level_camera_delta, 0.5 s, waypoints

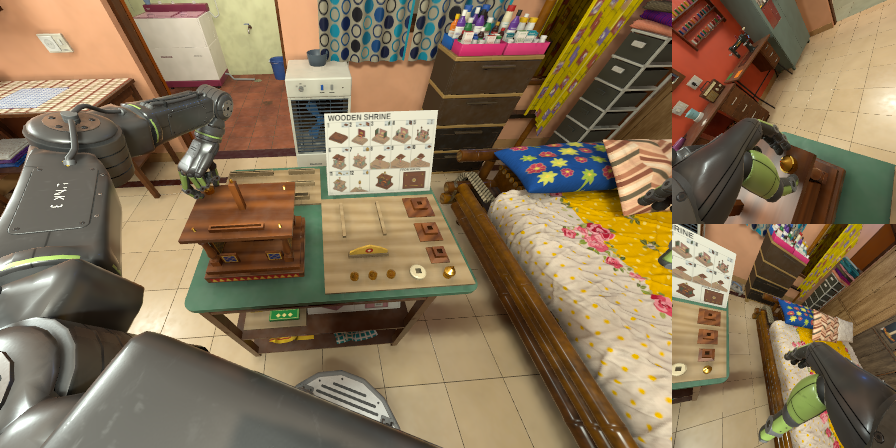R 425 235 192, 0 100 0, 55 0 84, 96, tips 15 -12 123, 21 106 124, 4 106 125, -13 107 122, -28 104 102. L -359 435 493, 0 100 0, 58 0 81, 37, tips 15 -21 124, 24 -73 125, 7 -73 125, -10 -40 66, -22 -39 59. Base. Head 18 50. Camera 1417, 0 77 64, 100 0 0

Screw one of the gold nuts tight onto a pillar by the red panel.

R500500500 L499500500500500500480t500489500i500510500m500512500r500499500l500500500 B500500500
